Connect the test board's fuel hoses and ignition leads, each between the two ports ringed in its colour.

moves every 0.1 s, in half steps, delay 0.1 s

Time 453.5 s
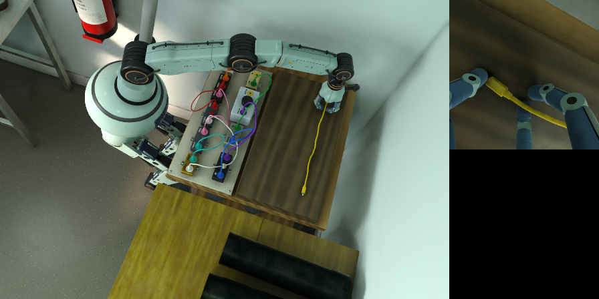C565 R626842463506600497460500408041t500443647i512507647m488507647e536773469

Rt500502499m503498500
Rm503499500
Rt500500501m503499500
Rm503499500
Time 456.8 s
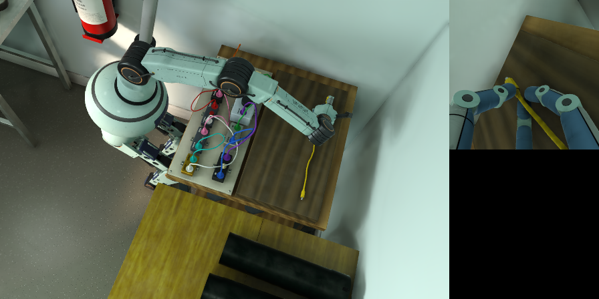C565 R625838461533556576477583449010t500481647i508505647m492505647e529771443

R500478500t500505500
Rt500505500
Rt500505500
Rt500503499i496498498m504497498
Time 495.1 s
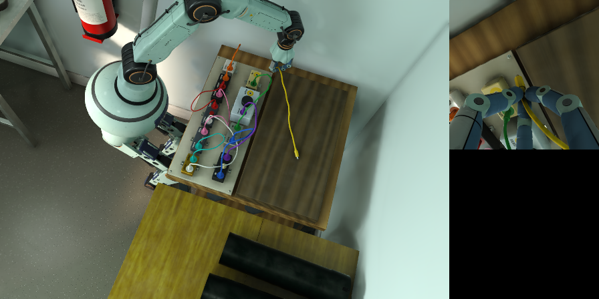C565 R574827497500600502528502404004t500490647i509506647m492505647e499723478

R431502511
R446508495
R469514485
R490516483t500501499
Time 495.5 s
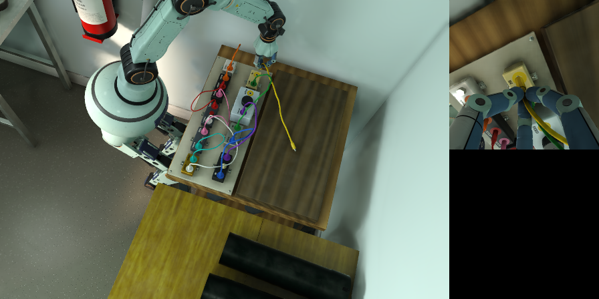C565 R560827499501600496529496404004t500491647i509506647m492506647e490718478

R501514484t500500499
R503510488498500501500
hold
hold
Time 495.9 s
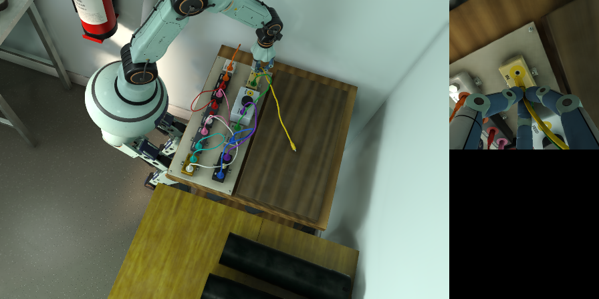C565 R559830496500600496529496404004t500490647i509506647m492505647e490718477

hold
hold
Rt500502500
Rt500503500
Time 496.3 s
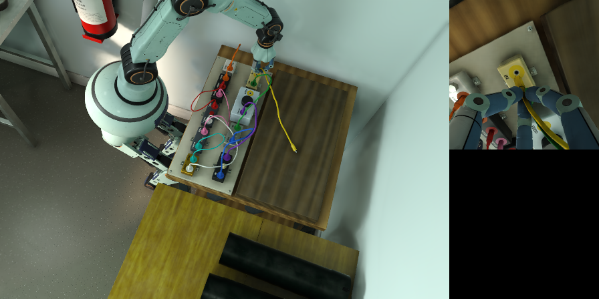C565 R559830496500600496529496404004t500490647i509506647m492505647e490718477

hold
hold
Rt500501499
R501500502t500500499
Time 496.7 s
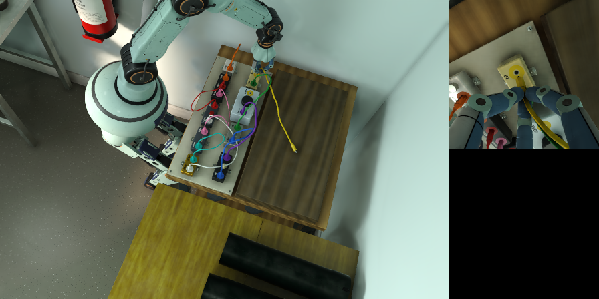C565 R559830496500600496529496404004t500491647i509506647m492506647e490718477

R503504508
R504504509
hold
R500502500t500501500
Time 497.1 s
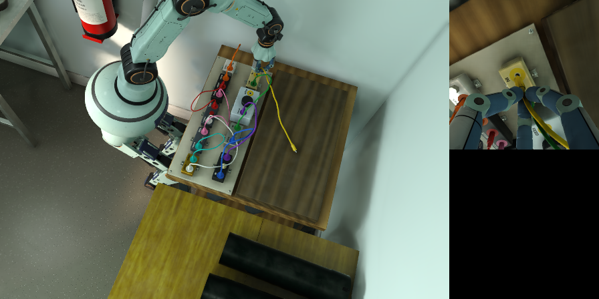C565 R559831497500600496529496404004t500490647i509506647m492506647e491718478

R498506497
R496510498
R496510498
R499510498
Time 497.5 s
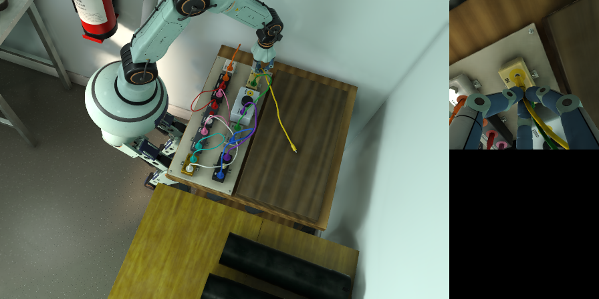C565 R559832497500600496529496404004t500490647i509506647m492505647e491719478

R501508502t500501499
R504510505
R501512504
R499512506
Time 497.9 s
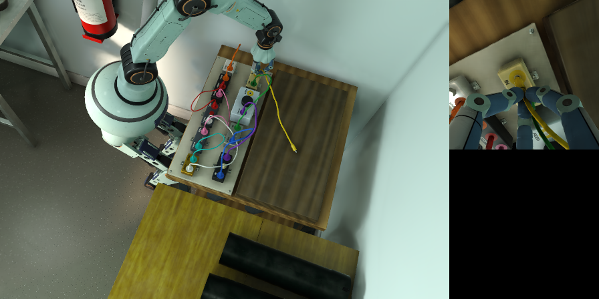C565 R559833497500600496529496404004t500491646i509506647m492506647e492719478

R498510507503500500500t500499502
R499508508506500501500i497496499m501496499
R499508508506500501500t500498503i496494499m501494499
R498506507506500501500t500498501i494492498m502493498
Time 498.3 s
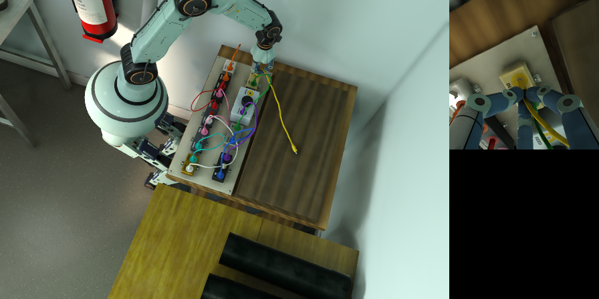C565 R559834498500600498528498404004t500490647i509506647m492506647e493719478

R498508504t500499500i492492497m504493498
Rt500501497i491493495m505495497
Rt500505495i491496494m507498497
hold
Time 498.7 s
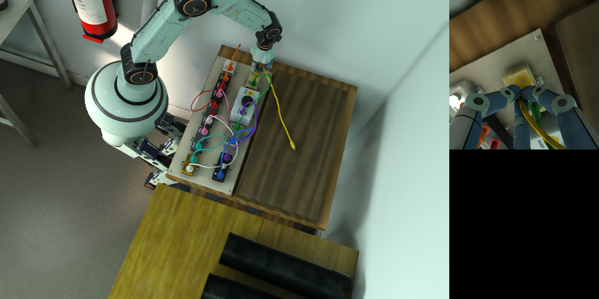C565 R559835499500600500528500404004t500486648i508501647m491500647e493719478

hold
hold
Rt500505500i499503500m501504500
Rt500508500i498506500m502507501
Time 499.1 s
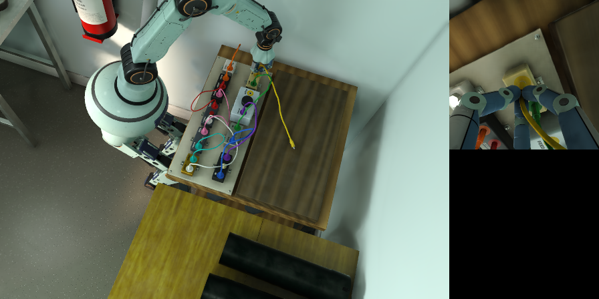C565 R559835499500600500528500404004t500486647i508501647m492501646e493719478

R499508498t500511499i496507499m503509500
R498512497t500510498i495504498m504507500
R496516498t500506498i493498497m505501499
R497518500t500500499i493490497m506493498
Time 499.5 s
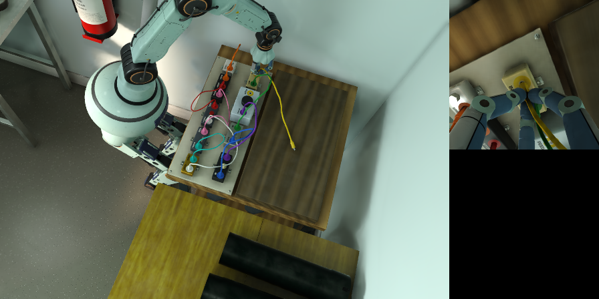C565 R559835499500600500528500404005t500495647i508511647m492511648e493719478

R497520500
R497524500
R497528502t500495501i499493499
R497530502t500491501i499489497
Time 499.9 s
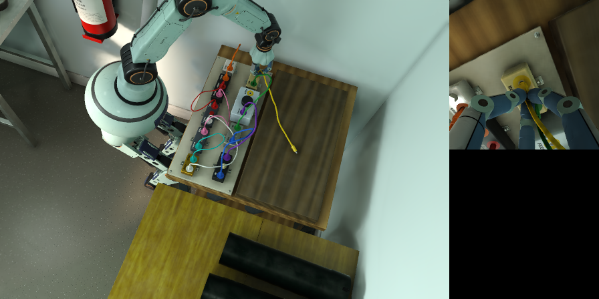C565 R558836498501600500528500404005t500494646i508510648m492510648e493720478

R497530502t500489502i498484495
Rt500491502i497481495
Rt500500501i494484494m504495498
Rt500511498i491492495m502495498
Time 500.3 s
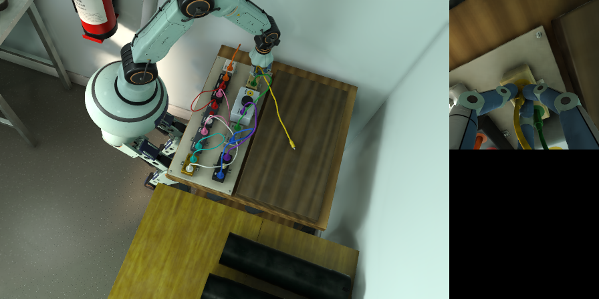C565 R558840499500600500528500404009t500481648i510499646m495506647e495721478

R498492501
R502478503i497509501
R503478500t500519492i495514500
Rt500524488i493516499m502494498
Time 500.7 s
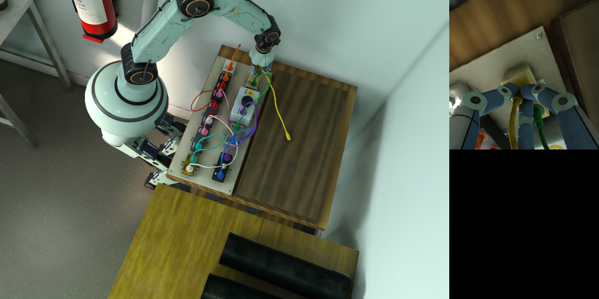C565 R558838499500600500528500404007t500482650i509500647m495506647e494720478

Rt500526485i493511498
Rt500523485i499498499
Rt500517487i504486499
hold
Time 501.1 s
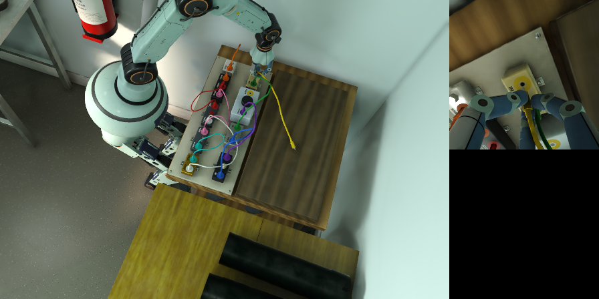C565 R559836499500600500528500404009t500499642i503516646m486514651e493720478

hold
Rt500481510i499496499
Rt500471513
Rt500468512
